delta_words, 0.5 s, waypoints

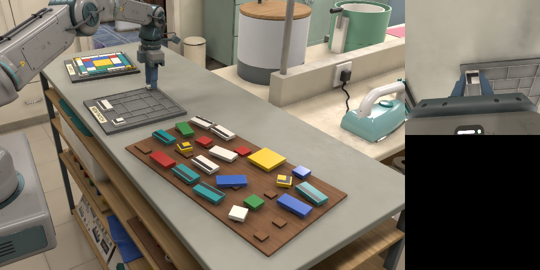R -177 523 1249, -6 100 -4, 50 0 -86, 31. Base. Camera 561, 0 51 86, 100 0 0

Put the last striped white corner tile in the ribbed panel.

R down 7 away 1 tipaway 0 close 31 B500500500
